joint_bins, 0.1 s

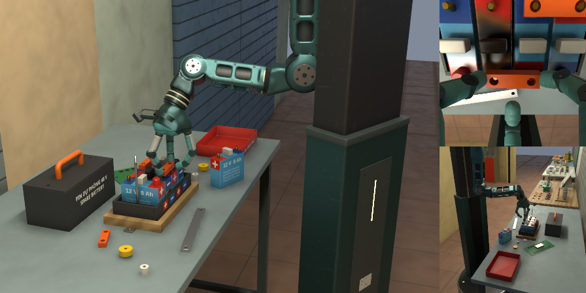R joints -44 -10 107 30 -70 129, 251 236 899, 0 0 -100, 1 -100 0, 48, tips 0 -42 152, 36 21 152, -11 7 144. Torso joints 841. Base. Camera -842 1039 1450, 71 -62 -35, -66 -75 0

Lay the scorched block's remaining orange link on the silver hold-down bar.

128 128 130 128 126 129 56 128 128 128 128 128 128 128 128 128 128 128 128 128
